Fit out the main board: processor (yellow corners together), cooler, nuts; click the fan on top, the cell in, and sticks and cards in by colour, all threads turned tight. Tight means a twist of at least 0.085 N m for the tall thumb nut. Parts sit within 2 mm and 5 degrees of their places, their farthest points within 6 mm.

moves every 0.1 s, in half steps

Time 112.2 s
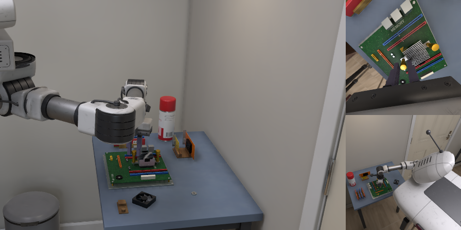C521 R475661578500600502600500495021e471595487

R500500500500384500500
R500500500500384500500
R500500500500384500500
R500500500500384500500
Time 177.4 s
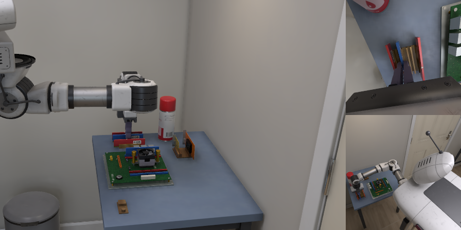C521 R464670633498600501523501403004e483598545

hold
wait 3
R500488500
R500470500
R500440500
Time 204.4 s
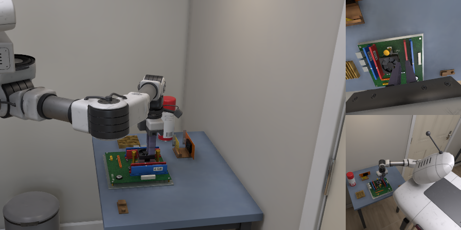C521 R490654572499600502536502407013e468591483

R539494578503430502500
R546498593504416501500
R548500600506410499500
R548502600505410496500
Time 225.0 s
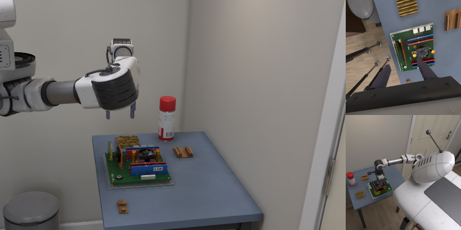C521 R462630581499600501597501524070e470575491

hold
hold
hold
hold
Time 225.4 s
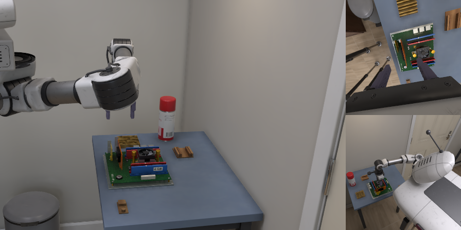C521 R462630581499600501597501524070e470575491

hold
hold
hold
hold
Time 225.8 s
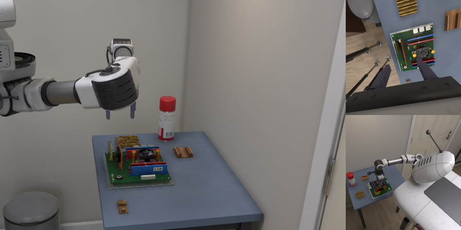C521 R462630581499600501597501524070e470575491

done
